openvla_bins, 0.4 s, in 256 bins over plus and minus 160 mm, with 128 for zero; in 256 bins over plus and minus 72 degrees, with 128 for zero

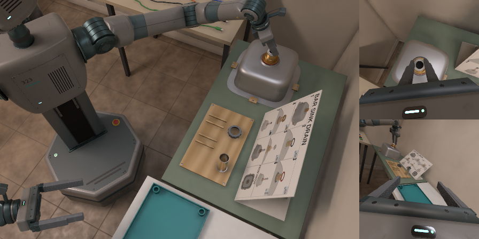R -306 242 964, 97 -14 21, 26 55 -79, 128. L 396 -295 1324, 51 40 76, 8 86 -50, 32. Base. Camera 1194, -2 -50 -87

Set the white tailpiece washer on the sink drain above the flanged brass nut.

128 128 128 128 128 128 255 128 128 128 128 128 128 84 128 128 128
